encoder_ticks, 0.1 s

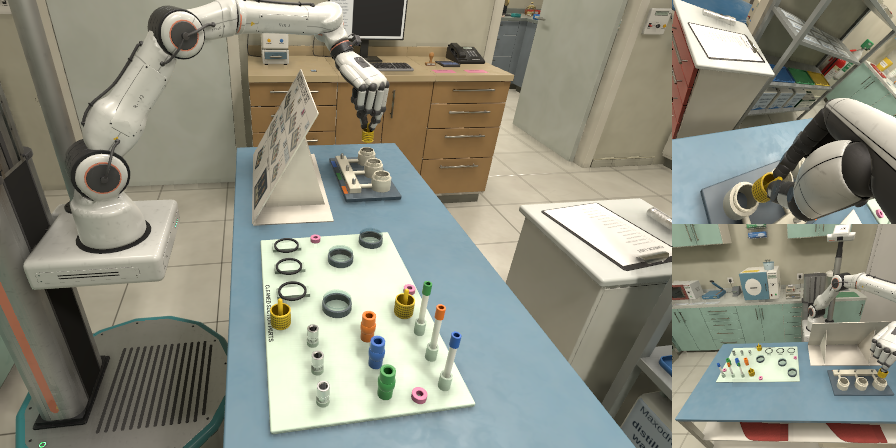R joints -27 33 62 -68 93 55, 736 195 143, 3 -4 -100, 65 -76 5, 0, tips 22 55 177, 23 79 178, 9 64 89, -14 61 79, -31 59 73. Torso joints 405. Base. Camera 439 -991 541, 15 84 -52, 99 -16 4
1737,2418,2755,1278,3111,2670,0,22,55,177,23,79,178,9,64,89,-14,61,79,-31,59,73,405,0,0,2048

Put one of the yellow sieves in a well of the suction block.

1737,2421,2756,1279,3108,2674,0,24,65,173,25,70,175,9,64,89,-14,62,79,-30,59,73,405,0,0,2048
